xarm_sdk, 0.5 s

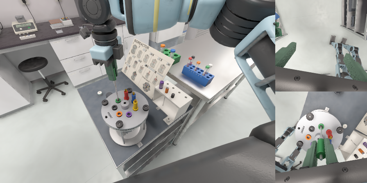R 502 -25 360, -1 -1 -100, 85 -53 -1, 16. L 308 411 386, 0 0 -100, 0 -100 0, 110. Base. Head -16 46. Camera 158 -22 618, 67 -19 -72, -27 -96 0
right.set_servo_cartesian([501.8, -25.1, 360.2, -179.7, 0.6, 57.7])
right.set_gripper_position(127)
left.set_servo_cartesian([308.2, 410.7, 385.9, 179.9, 0.0, 0.1])
left.set_gripper_position(850)
base.move(0.0, 0.0, 0.0)
head.move(-15.7, 46.0)

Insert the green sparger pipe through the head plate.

right.set_servo_cartesian([501.7, -25.3, 289.0, -179.7, 0.5, 57.7])
right.set_gripper_position(57)
left.set_servo_cartesian([308.2, 410.5, 386.1, 179.9, 0.0, 0.1])
base.move(0.0, 0.1, 0.0)
head.move(-15.8, 46.0)
